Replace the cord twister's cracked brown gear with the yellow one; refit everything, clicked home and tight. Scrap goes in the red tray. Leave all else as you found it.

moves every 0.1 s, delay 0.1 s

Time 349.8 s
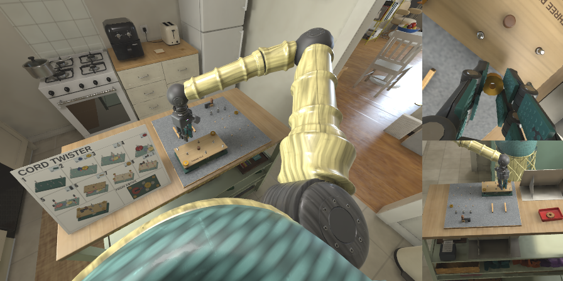C550 R465642381499600501445500416023e580547390 E464550

R481498477499479500500
R490499488500489501500
R497500496500496501500
hold
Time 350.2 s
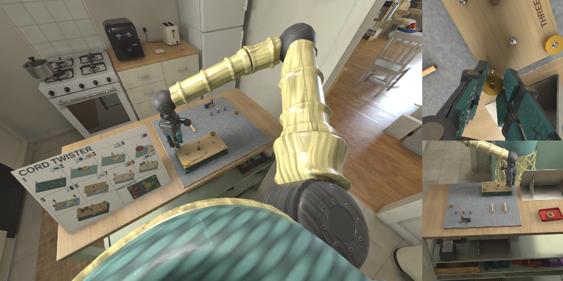C550 R457641371499600501477500403023e569545393 E464550

hold
hold
hold
R500508500
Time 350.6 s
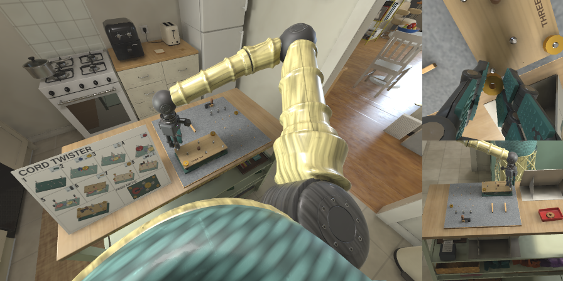C550 R457641371499600500477500403023e570545393 E464550

R500516500
R500516500
R500511500
R500509499
